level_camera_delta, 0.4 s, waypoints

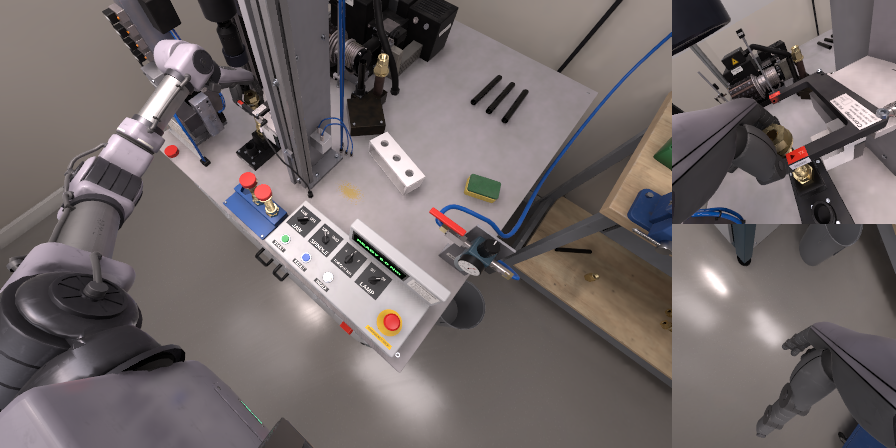R 221 1046 -438, -28 71 -64, 51 68 53, 96, tips 15 -12 123, 26 106 124, 5 106 125, -16 106 122, -40 102 103. L -235 612 607, 17 98 -11, -63 3 -77, 15, tips 16 -31 124, 22 -61 125, 5 -61 125, -12 -42 56, -28 -40 51. Base. Head 40 68. Camera 1635, 0 93 37, 100 0 0

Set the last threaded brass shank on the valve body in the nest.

R500500500t500500500i500500500m500500500r500500500l500500500 L500502500500500500485t505464483i498519492m500518491r500500500l500500500 B500500500 E499500
